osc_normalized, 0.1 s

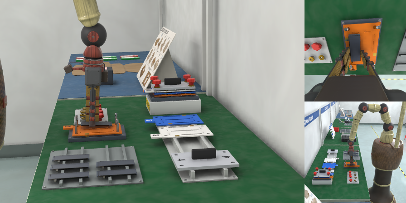R 465 80 853, -7 5 -100, -2 -100 -5, 37. Base. Camera 469 -1563 1277, 12 97 -22, 99 -12 -2

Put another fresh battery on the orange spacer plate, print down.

[0.000, 0.000, -0.012, -0.002, 0.001, 0.014, 0.54, 0.000, 0.000, 0.000]
